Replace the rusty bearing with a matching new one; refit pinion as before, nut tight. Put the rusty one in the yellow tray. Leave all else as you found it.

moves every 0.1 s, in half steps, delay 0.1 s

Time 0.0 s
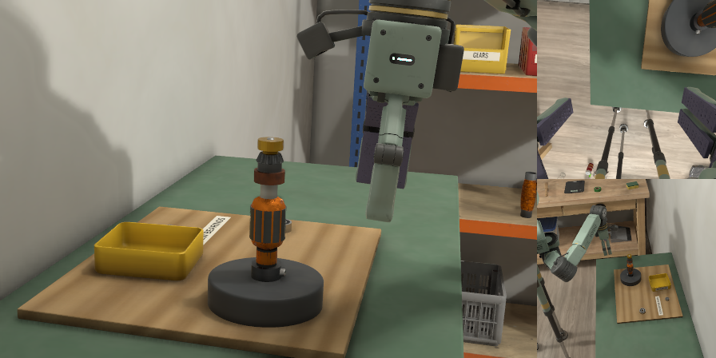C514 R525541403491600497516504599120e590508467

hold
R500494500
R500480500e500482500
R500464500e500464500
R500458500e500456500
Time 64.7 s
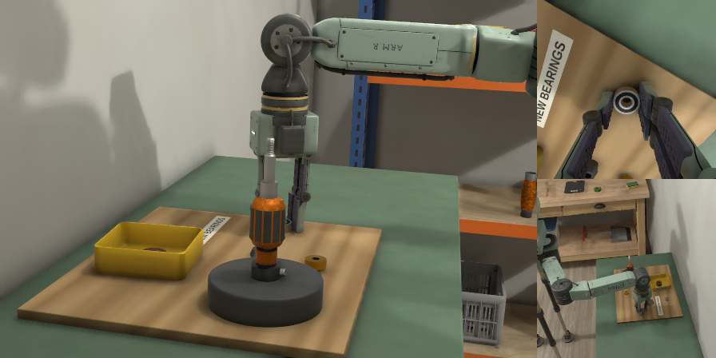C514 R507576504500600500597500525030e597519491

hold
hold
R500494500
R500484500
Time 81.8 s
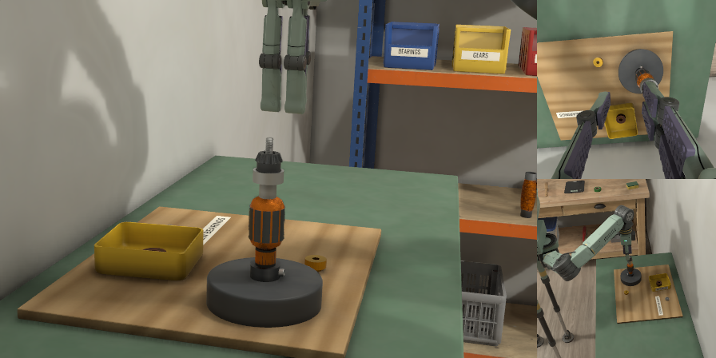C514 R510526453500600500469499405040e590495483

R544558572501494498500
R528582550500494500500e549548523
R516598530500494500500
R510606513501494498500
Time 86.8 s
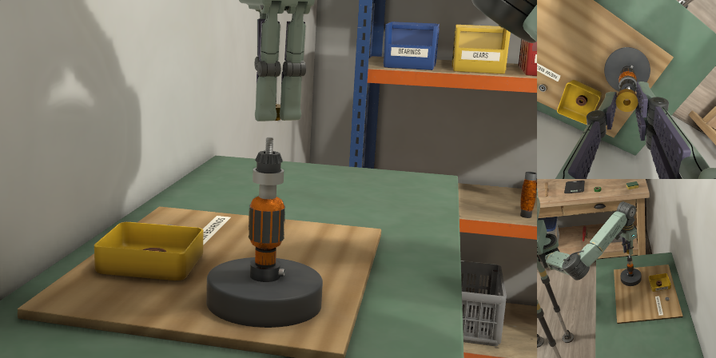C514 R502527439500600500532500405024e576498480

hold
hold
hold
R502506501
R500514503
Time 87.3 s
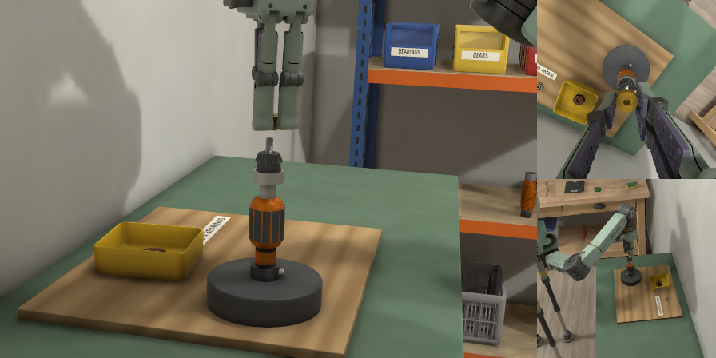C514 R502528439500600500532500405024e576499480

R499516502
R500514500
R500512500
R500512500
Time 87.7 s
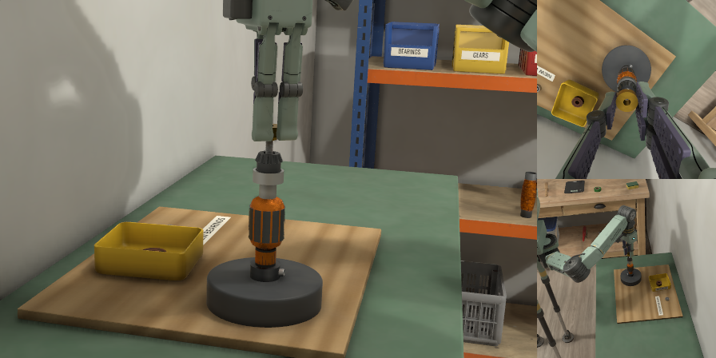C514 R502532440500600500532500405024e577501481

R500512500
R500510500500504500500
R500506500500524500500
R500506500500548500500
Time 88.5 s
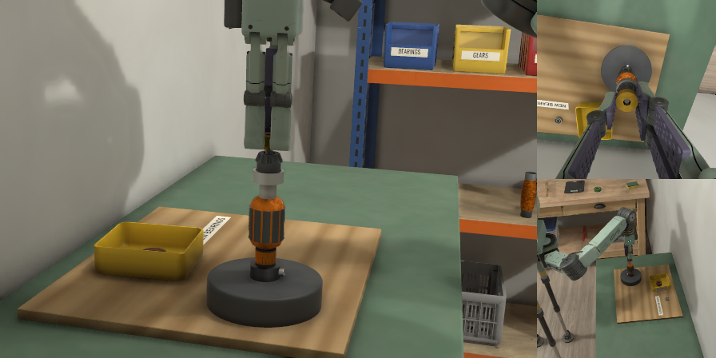C514 R502533440500600500469500405024e580493479

R500506500500614500500e505494497
R498506499498612499500e500500500
R498506499498612499500e497506503
R498506499500612500500e499502502
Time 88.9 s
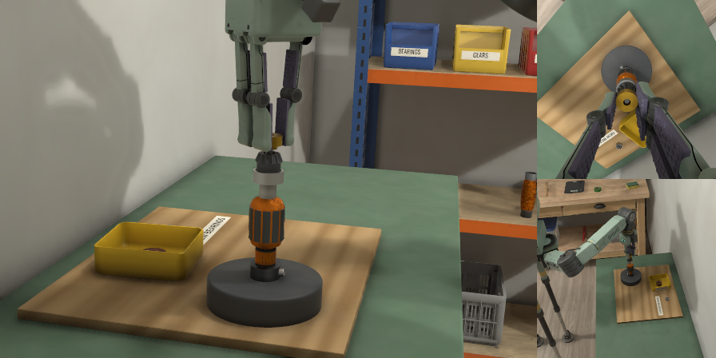C514 R502533440500600500409500460024e581492479

R498506499500612500500e497506503
R497506500500614500500e499502502
R497504500498612499500e497504500
R497504500500612500500e501496498
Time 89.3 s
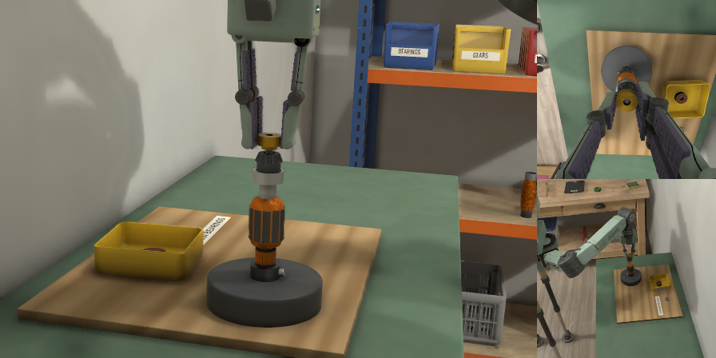C514 R502533439500600500405500531024e581493479

R497504500500614500500e501498498
R497504500500612500500e499504502
R497504500500612500500e500500500
R497504500500612500500e497506503
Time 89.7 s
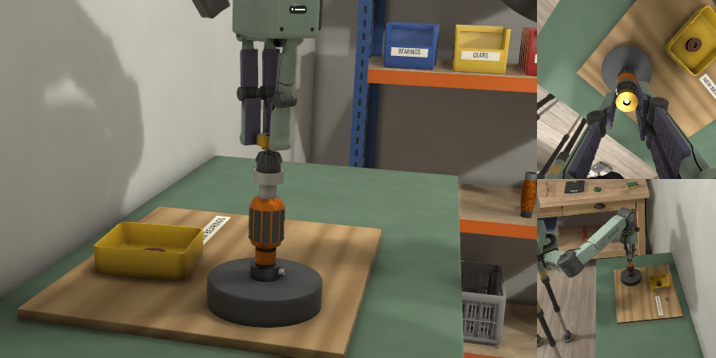C514 R502533439500600500468500595024e581492479

R497504500500614500500e499502502
R499504502498614499500e499504502
R499504502500614500500e499506502
R499504502500614500500e500500500
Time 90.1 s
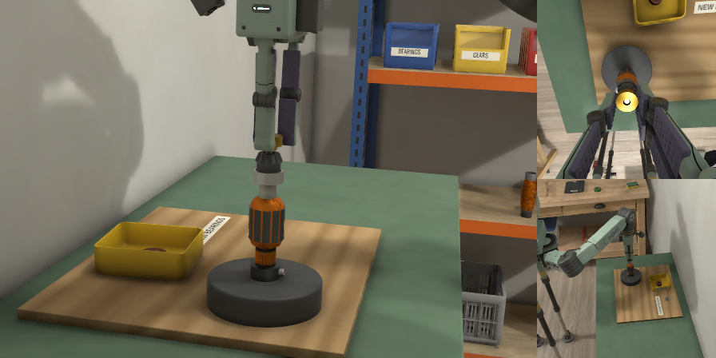C514 R502533439500600500549500587024e581493479

R499504502500614500500e501496498
R499504502500612500500e503494497
R499504502498610499500e499504502
R499504502498614499500e499502502
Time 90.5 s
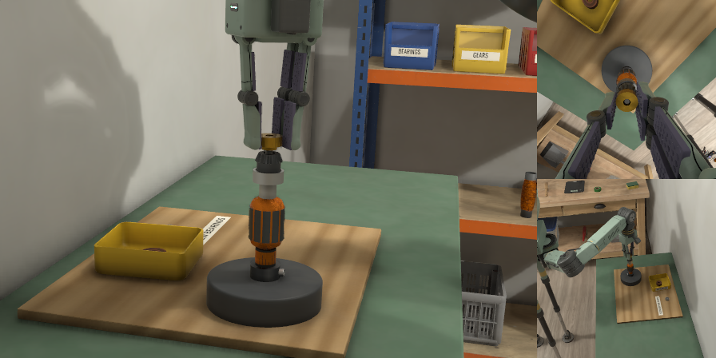C514 R502534439500600500597500523024e581492479

R499504502500614500500e499502502
R500504500501608498500
R500502500500592497500e509478489
R502502501500564500500
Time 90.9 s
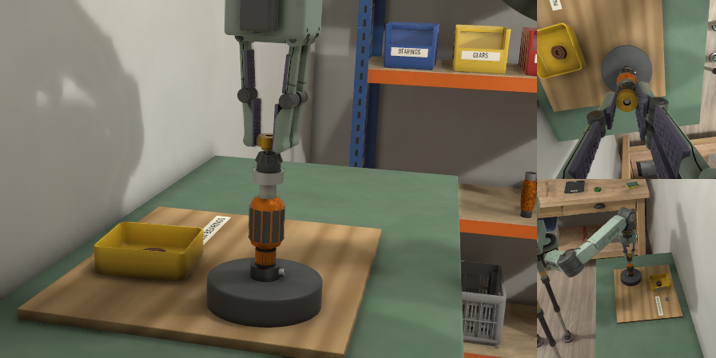C514 R502534439500600500584500445024e582489478

R500502500500536500500
hold
R500502500
hold
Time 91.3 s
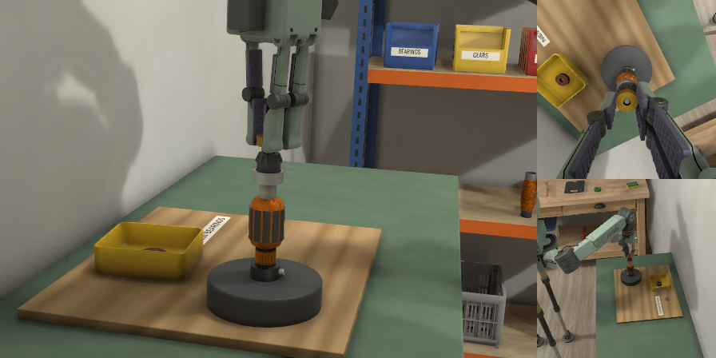C514 R502534439500600500569500428024e583488477

R500502500500500500511
hold
R500498500500496500500
R500496500500476500500
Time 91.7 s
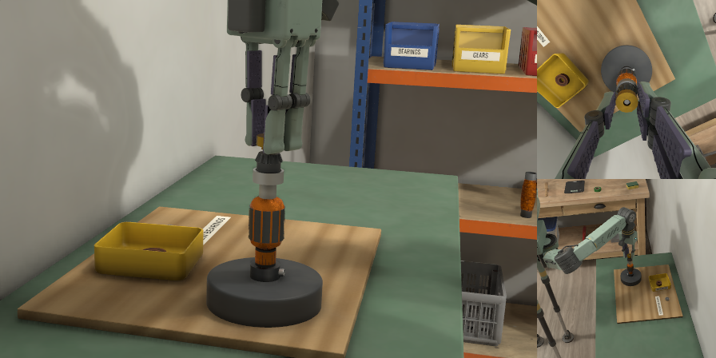C514 R502534439500600500569500428034e583488477

R500498500500450500500
R500502500500420500500
R500502500500400500500
R500500500500392500500e476546516
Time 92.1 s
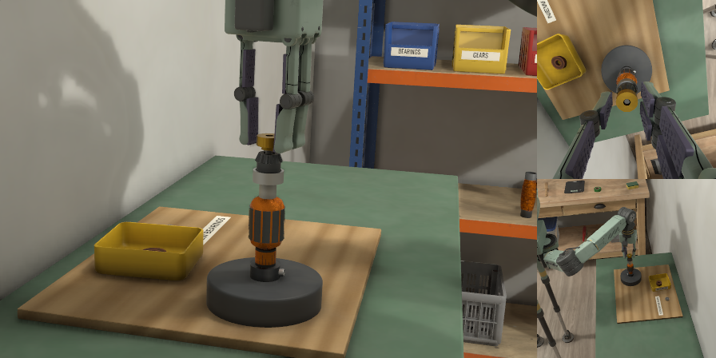C514 R502534439500600500594500465035e580494479

R500500500500388500500
R500500500500388500500
R500500500500388500500e493512502
R500500500500390500500e498500499
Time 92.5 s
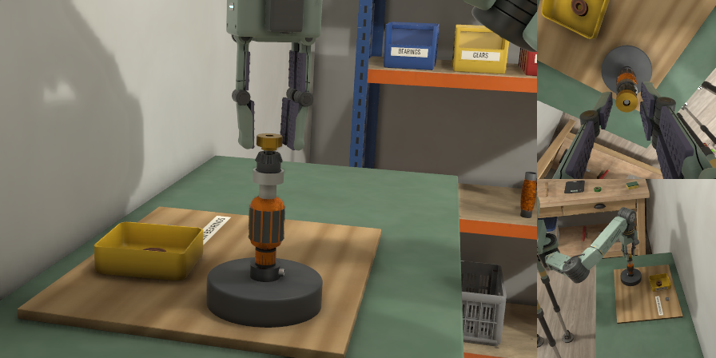C514 R502533440500600499589500546035e577501481

R500500500502390501500e501496498
R500500500502390501500e500502500
R500500500500388500500e500500500
R500500500500390500500e504492498
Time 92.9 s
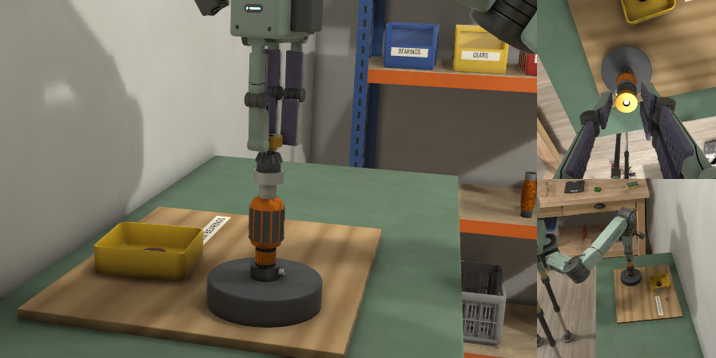C514 R502533440500600500525500597035e577501481

R500500500500390500500e503496500
R500500500500388500500e500500500
R500500500500388500500e499504502
R500500500500388500500e500500500
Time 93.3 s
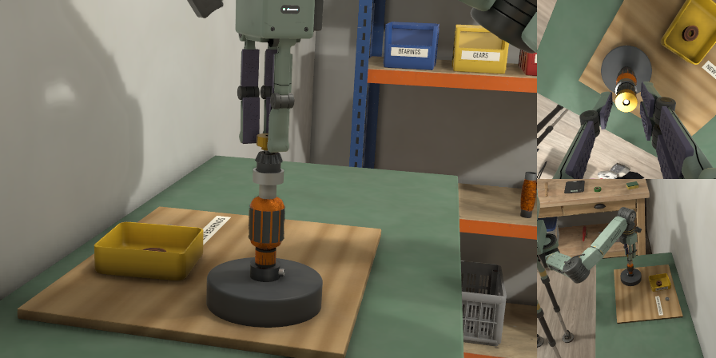C514 R502533439500600500445500584035e577501481

R500500500500390500500e500502500
R500500500500390500500e500500500
R500500500500390500500e499504502
R500500500500388500500e500500500
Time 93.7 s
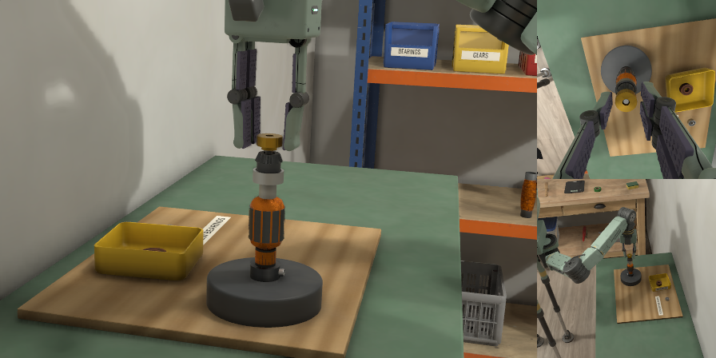C514 R502533439500600500401500516035e577501481

R500500500498388499500e500500500
R500500500498388499500e504492498
R500500500500388500500e500500500
R500500500499390502500e503498500
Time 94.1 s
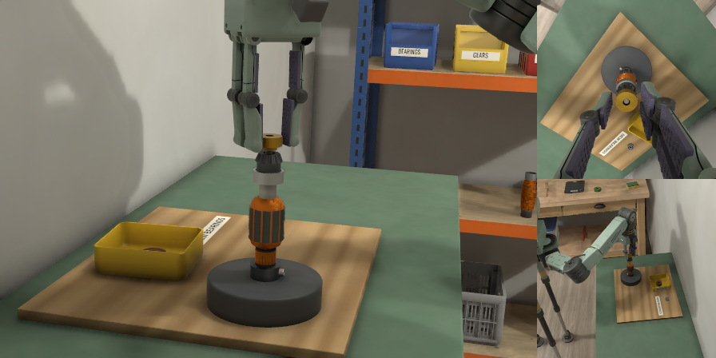C514 R502533439500600500416500445035e577500481

R500500500499388502500e499506502
R500500500502390501500e500498500
R500500500500394500500e497502500
R500500500500412500500
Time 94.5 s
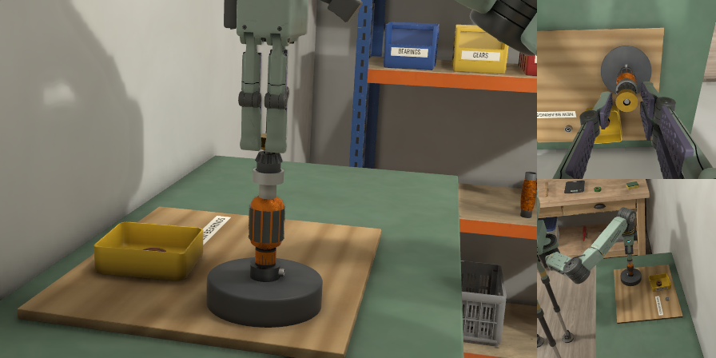C514 R502533439500600500493500400035e577501481

R500500500500434500500
R500500500500464500500
R500500500500488500500
hold
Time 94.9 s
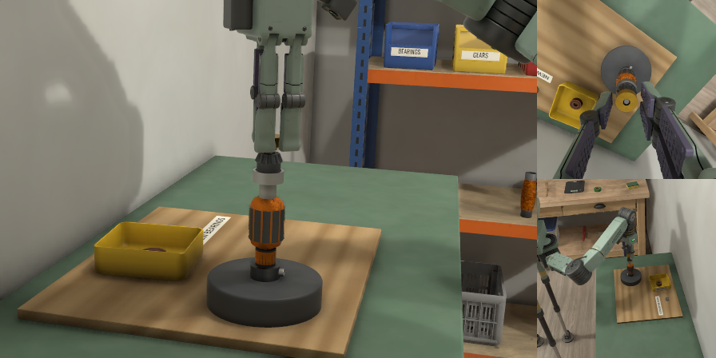C514 R502533439500600500534500406035e575504482

hold
R500500500500502500484
hold
hold
hold
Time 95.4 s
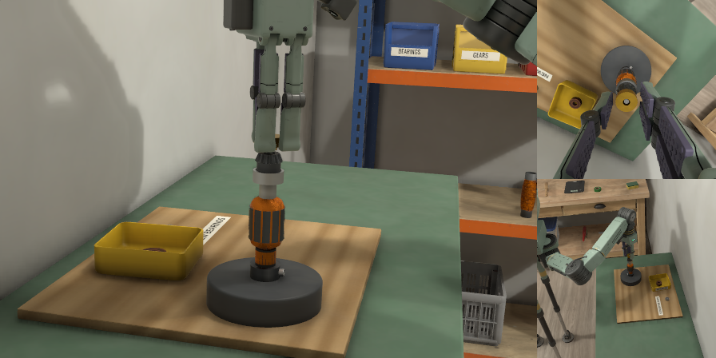C514 R502533439500600500533500406031e575504482

hold
hold
hold
hold
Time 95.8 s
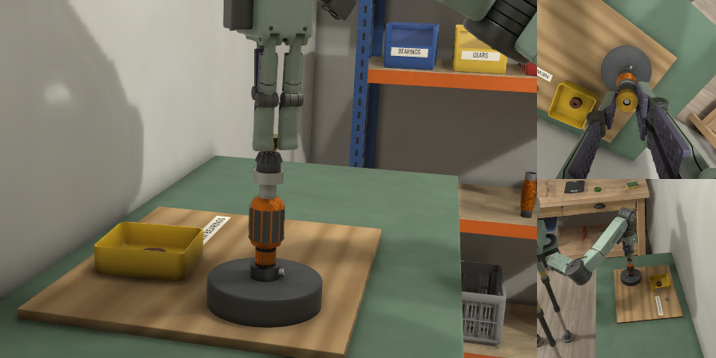C514 R502533440500600500533500406024e575504482

R500500500500502500500
R500500500500522500500
R500500500500548500500
R500500500500578500500
R500500500500598500500
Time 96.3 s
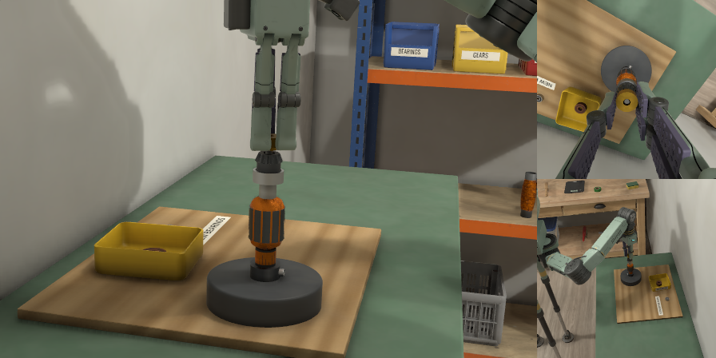C514 R502533440500600500509500400024e577501481

R500500500500610500500e522454487
R500500500500610500500
R500500500501612498500e512470489
R498500499501610498500e504486495
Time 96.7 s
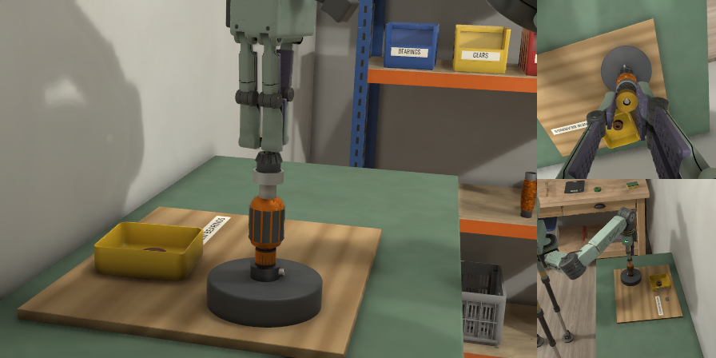C514 R502533440500600500434500425024e581493479

R498500499500610500500e497502500
R498500499500612500500e499504502
R498500499500610500500e497502500
R498500499500612500500e503494497
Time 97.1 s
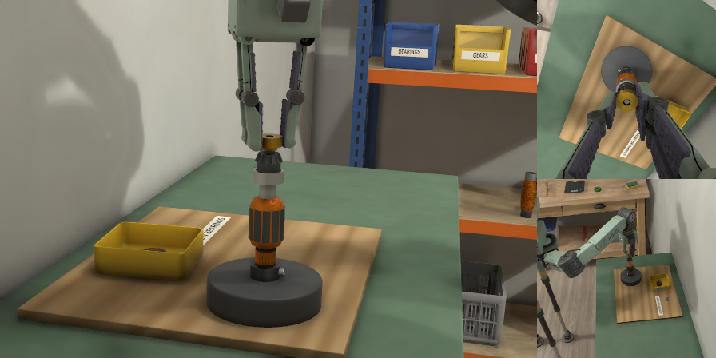C514 R502533439500600500400500498024e581493479

R498500499500612500500e501496498
R499500502500612500500e497502500
R499500502500612500500e498498499
R497500500500612500500e497504500
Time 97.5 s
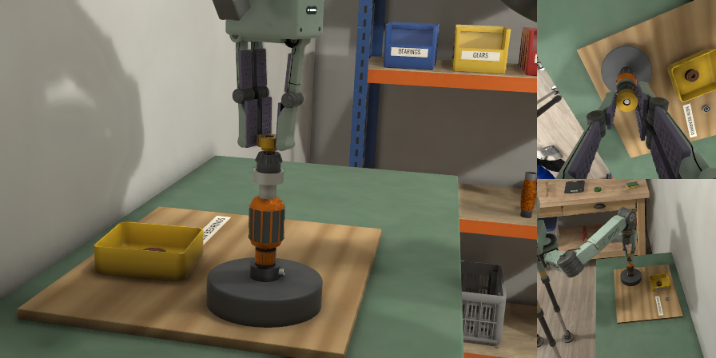C514 R502534439500600500432500573024e581492479

R497500500498610499500e497502500
R499500502498610499500e497502500
R499500502500610500500e497506503
R499500502500610500500e500500500
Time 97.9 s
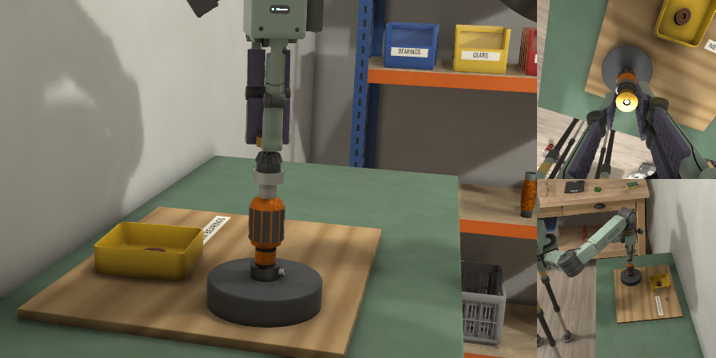C514 R502534439500600500507500600024e581493479

R499502502500614500500e497504500
R499500502500612500500e501496498
R499500502500610500500e500498500
R500500500500610500500e500498500
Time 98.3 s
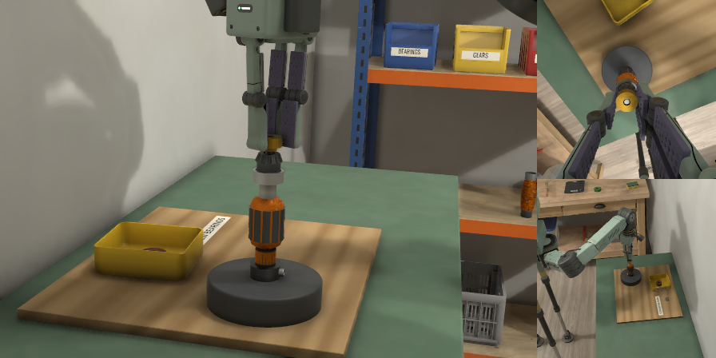C514 R502534439500600500580500560024e581492479

R500500500501610498500e498500499
R500500500501610498500e497504500
R500500500500610500500e500500500
R500500500500608500500
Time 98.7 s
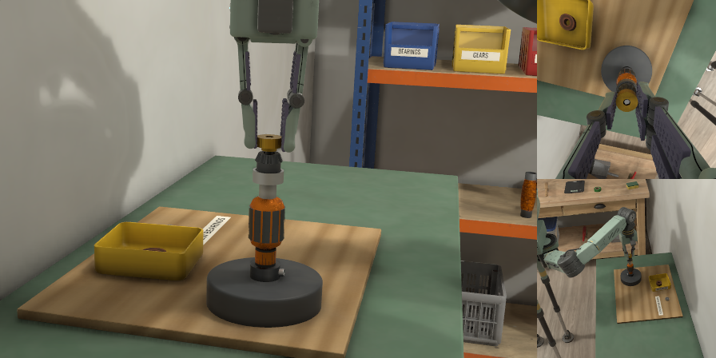C514 R502534439500600500598500482024e581492479

R500500500498588499500
R500500500498564499500
R500500500500534500500
hold
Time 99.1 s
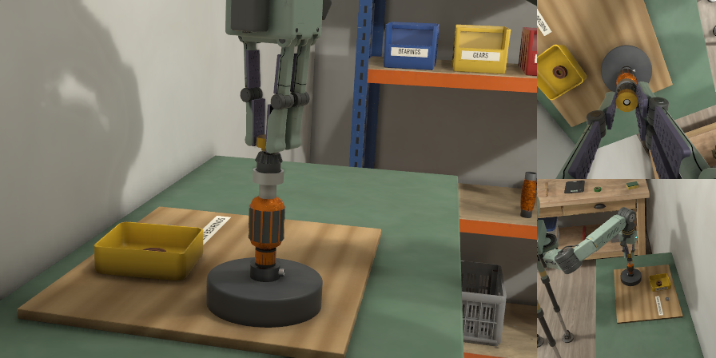C514 R502534439500600500573500431024e583487476

hold
R500500500500500500511
hold
hold
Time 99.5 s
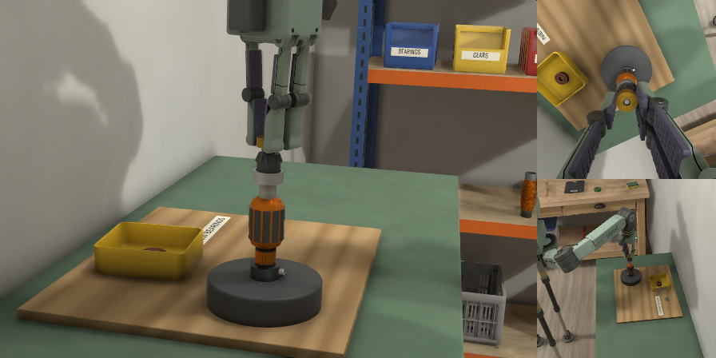C514 R502534439500600500571500430024e583487476

hold
R500500500500496500500
R500500500500476500500
R500500500500452500500
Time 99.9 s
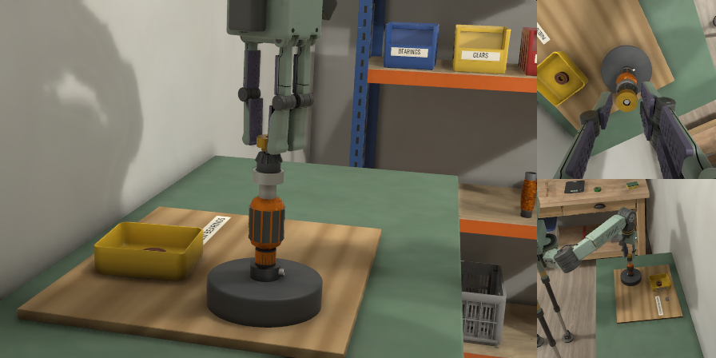C514 R502534439500600500573500432035e583487477

R500500500500424500500e483536514
R500500500500402500500
R500502500500392500500
R500502500500388500500
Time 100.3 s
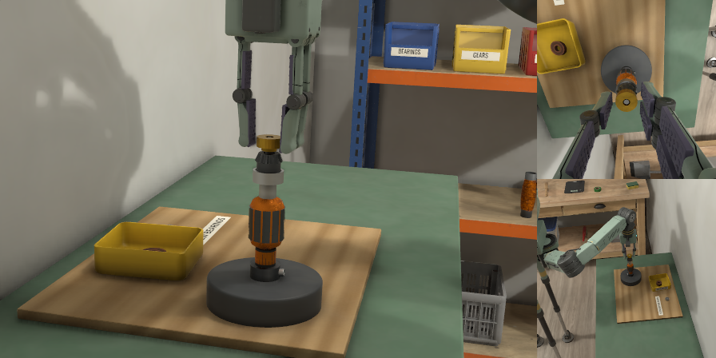C514 R502534439500600500599500487035e579496480

R500500500500392500500
R500500500500388500500e490518505
R500500500500390500500
R500500500502390501500e500500500
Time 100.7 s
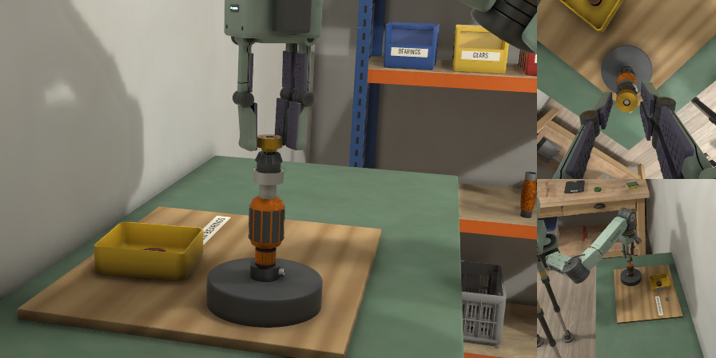C514 R502534439500600499583500557035e577501481

R500502500500390500500e500500500
R500500500500388500500e504494498
R500500500499388502500
R500500500499390502500e503498500
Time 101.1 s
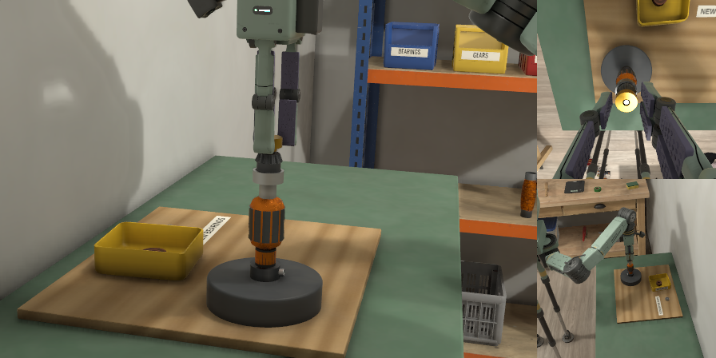C514 R502534439500600500504500600035e577502482

R500500500500390500500
R500498500500390500500e501494498
R498500499500390500500e503494500
R500500500500388500500e504492498
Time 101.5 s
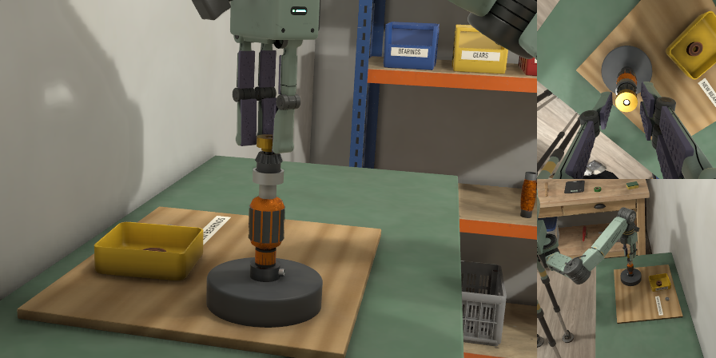C514 R502534439500600500430500571035e577501481

R500500500500386500500e500502500
R500500500500390500500e503498500
R500500500499390502500e499502502
R500500500499390502500e502500501
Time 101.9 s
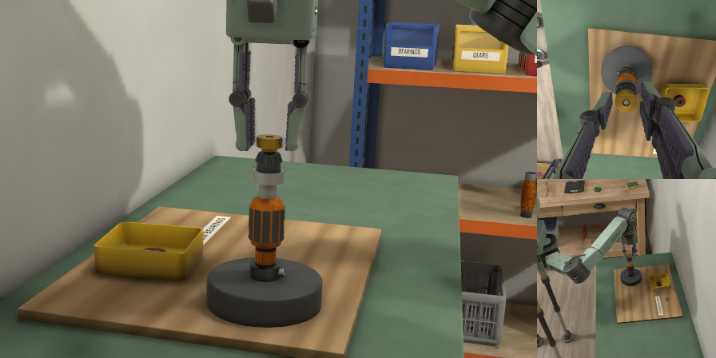C514 R502534439500600500400500505035e577501481

R500500500500390500500e499504502
R500500500500390500500e501496498
R500500500500388500500e500502500
R502500501502390501500e500500500
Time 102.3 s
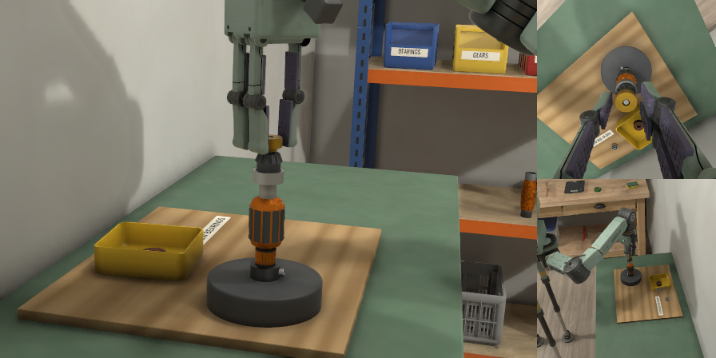C514 R502534439500600500436500423035e577501481

R500500500500388500500
R500500500500392500500e493510502
R498502499500410500500e503496500
R500500500500438500500
